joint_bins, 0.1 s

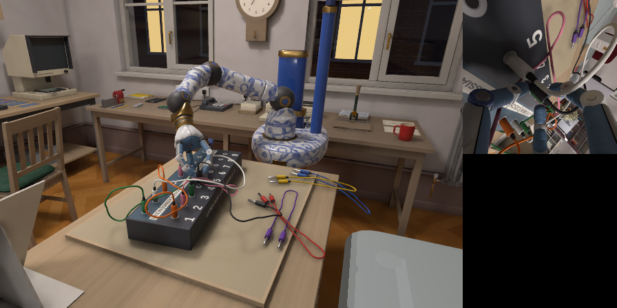R joints 65 68 73 82 -25 39 -53, 689 -116 115, 57 52 -64, 50 40 77, 32, tips 0 -26 147, 20 12 147, -20 12 147. Torso joints 507. Base. Camera 1405 236 478, -88 -31 -36, -33 94 1

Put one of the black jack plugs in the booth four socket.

126 125 127 126 128 131 129 58 128 128 128 128 128 128 128 128 128 128 128 128 128
